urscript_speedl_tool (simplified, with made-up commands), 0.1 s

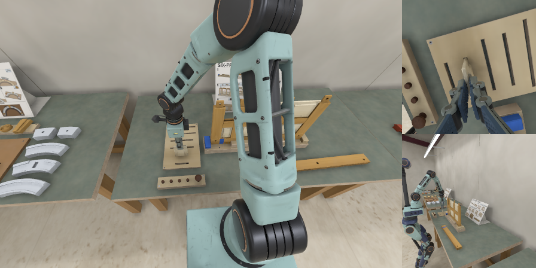R -100 620 408, 0 100 0, -7 0 100, 6. Base. Camera 729, 0 79 61, 100 0 0

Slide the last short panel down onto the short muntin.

speedl(in_tool([0.000, 0.000, -0.069, 0.00, 0.00, 0.00]), a=5)
rq_move(255)
set_base([0.000, 0.000, 0.00])
